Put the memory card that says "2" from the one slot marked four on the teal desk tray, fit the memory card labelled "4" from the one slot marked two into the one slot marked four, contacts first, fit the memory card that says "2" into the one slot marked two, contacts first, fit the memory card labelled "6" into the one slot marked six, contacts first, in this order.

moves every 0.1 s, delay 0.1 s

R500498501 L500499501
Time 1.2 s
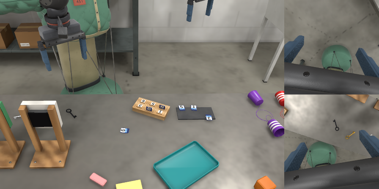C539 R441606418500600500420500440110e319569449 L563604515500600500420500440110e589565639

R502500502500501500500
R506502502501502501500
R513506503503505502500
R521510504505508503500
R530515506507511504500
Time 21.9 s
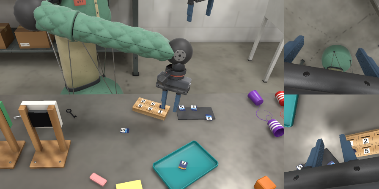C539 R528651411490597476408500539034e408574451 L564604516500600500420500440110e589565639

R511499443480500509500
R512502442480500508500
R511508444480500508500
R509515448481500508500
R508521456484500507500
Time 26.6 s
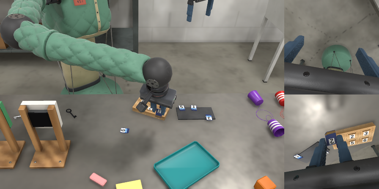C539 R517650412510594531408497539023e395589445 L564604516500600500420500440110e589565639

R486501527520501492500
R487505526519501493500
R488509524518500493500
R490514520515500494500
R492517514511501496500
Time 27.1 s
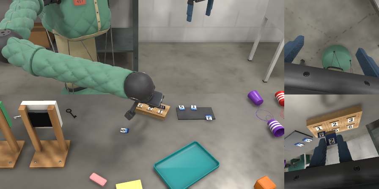C539 R511653425521577560408496538023e382601442 L564604516500600500420500440110e589565639

R495515509506500498500
R498510505502500499500 L499498501
R499504502
hold
R498499500
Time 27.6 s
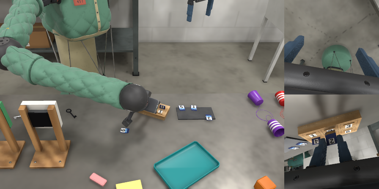C539 R509659428524572565408495539023e379609442 L564604516500600500420500440110e589565639

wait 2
R499500500
hold
R499501500
R499501500e509502502
R499502500
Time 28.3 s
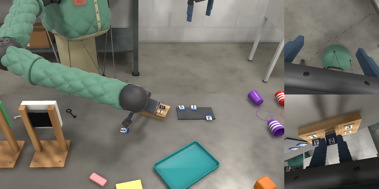C539 R509660428524572565408495539023e379609442 L564604516500600500420500440110e589565639

R499501500
hold
R499499501
hold
hold
R498500501501500499500
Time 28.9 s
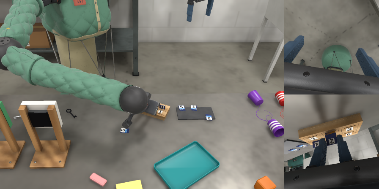C539 R509661428524572565408495539023e379609442 L564604516500600500420500440110e589565639

R498502501
R498504501
R499505501
R499505501
R499504500
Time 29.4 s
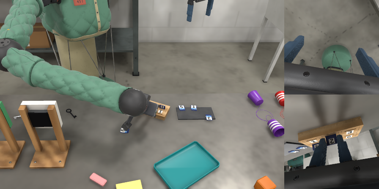C539 R509663428524571566408496539023e379610442 L564604516500600500420500440110e589565639

R499501500
hold
hold
R499500501499500500511
hold
hold
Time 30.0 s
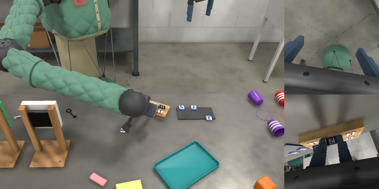C539 R509664428524571566408496539027e379611442 L564604516500600500420500440110e589565639

hold
hold
hold
hold
R499495500
R499492500
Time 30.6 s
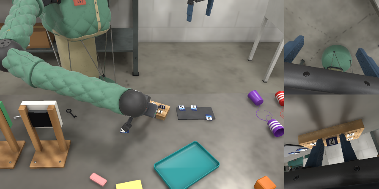C539 R509664428524572565408496539034e379611442 L564604516500600500420500440110e589565639

R499487500
R499483501
R498475500500501500500
R496468499500503500500
R493461495499509500500e490485498
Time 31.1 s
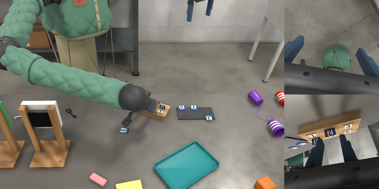C539 R509658428524572565408496539034e378608442 L564604516500600500420500440110e589565639

R489460492499514500500e481481497
R486468490499517500500
R485477488498519500500
R486485488498520500500
R486489488499521500500
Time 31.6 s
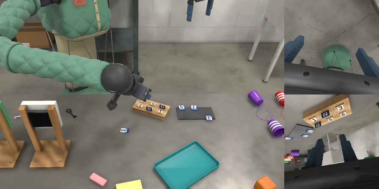C539 R504641424539573556420496560034e364599440 L564604516500600500420500440110e589565639

R486494489499520500500
R485495489498520500500
R485497489498520500500
R486498489499520500500
R486501488499520501500
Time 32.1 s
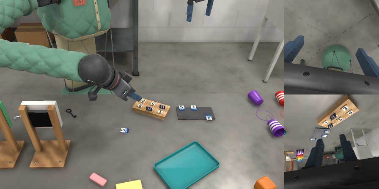C539 R497638417556575536448498585034e346595441 L564604516500600500420500440110e589565639

R486503489499520501500e483492503
R486506489499520500500e484492503
R485511489499520501500
R486519489499520501500
R487527490499520501500
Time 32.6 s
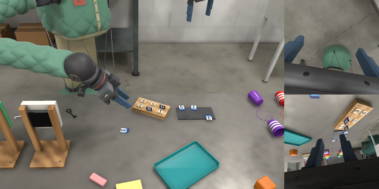C539 R490641410564576513482499598034e334590443 L563604516500600500420500440110e589565639

R488537491500517500500
R491541493500513500500
R494541496500508500500e507512498
R497533499499504500500
R498521500
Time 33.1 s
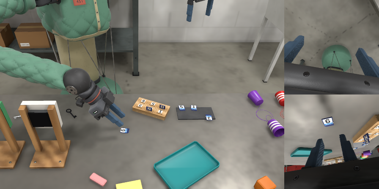C539 R485661406565576495508499600034e330593444 L563604515500600500420500440110e589565639

R499512501500501501500
R499504501
R500500502500500500500
hold
hold
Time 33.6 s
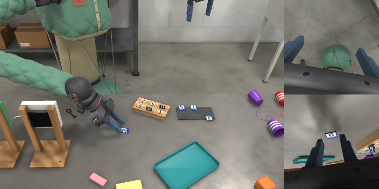C539 R484667406564577494510500599034e330595443 L563604515500600500420500440110e589565639

hold
hold
R500498501
R501498501
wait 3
R499501501
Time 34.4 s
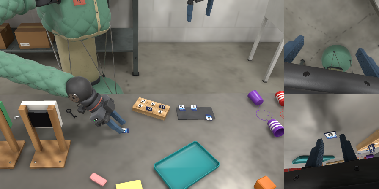C539 R485667406564576494510500600034e331595443 L564604515500600500420500440110e589565639

R499504502
R500505501499500500500
R500504501
hold
hold
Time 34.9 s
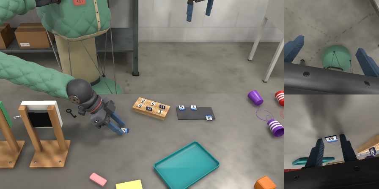C539 R485670406564576493510500600034e331596443 L564604515500600500420500440110e589565639

R499499501500500500466
hold
hold
hold
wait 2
R500495501
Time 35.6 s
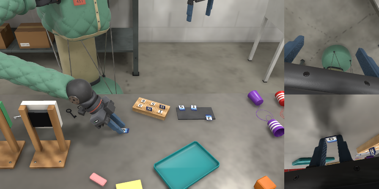C539 R484670406564576494510500600023e331596443 L564604515500600500420500440110e589565639

R500490501
R501480502500499501500
R501472503500498503500
R503466507501494508500
R505467511501491512500e526480495
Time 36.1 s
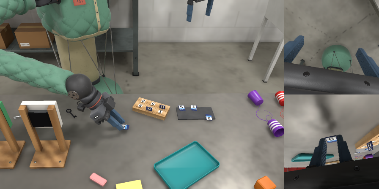C539 R485663406563578494509500600023e330593443 L563604515500600500420500440110e589565639

R507473513500489514500
R507481513500488515500
R506488512500488515500
R506491513499488515500
R506493513497488515500
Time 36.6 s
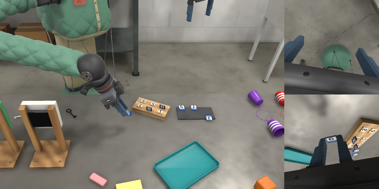C539 R488652412543590505489500599023e342583442 L564604515500600500420500440110e589565638

R506495513497488515500
R506497512497488515500
R506498513496488515500
R506499513495488515500
R505498512494488515500
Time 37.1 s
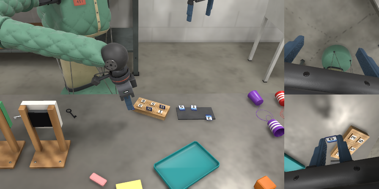C539 R491650418516598506468500595023e359576441 L564604516500600500420500440110e589565639

R505498512494488514500
R505499513494488514500e541489504
R506498513493488514500e540487506
R506497512492488513500
R505499512492487512500
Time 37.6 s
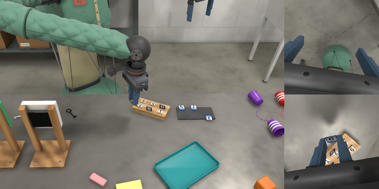C539 R494650424491599495448499586023e376568444 L564604516500600500420500440110e589565639

R505498512492488512500
R505499513491488512500
R505499513490488512500
R505498512489488511500
R506498512489487510500
